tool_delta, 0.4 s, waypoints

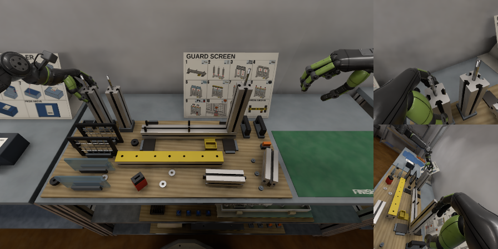R 340 281 363, -32 94 12, -88 -34 32, 46, tips 15 16 124, 23 77 125, 6 77 125, -10 40 66, -21 39 59. L -366 411 517, 42 91 0, 0 0 -100, 58, tips 15 -10 124, 24 -83 125, 6 -83 125, -10 -40 66, -22 -39 60. Base. Head 0 49. Camera 626, 0 75 66, 100 0 0

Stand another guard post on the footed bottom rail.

R500500500500498499501t500500500i500499500m500500500r500500500l500500500 L500500499500500501476t500487500i500513500m500512500r500500500l500500500 B501500500
